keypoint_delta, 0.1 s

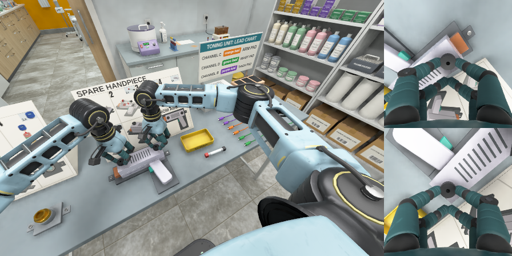R -138 460 361, -2 100 -7, -97 0 25, 19, tips 19 -17 130, 19 18 131, -19 6 127, -19 -6 127. L -259 458 293, 1 100 6, -99 0 16, 19, tips 18 18 130, 19 -18 131, -19 -6 127, -19 6 127. Base. Camera 535, 0 72 70, 100 0 0

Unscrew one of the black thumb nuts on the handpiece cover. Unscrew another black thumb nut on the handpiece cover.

R501500500486499502512499498t500499500i500501500m500501500r500499500 L500500500514499499488499501t500501500i500499500m500499500r500501500 B500500500
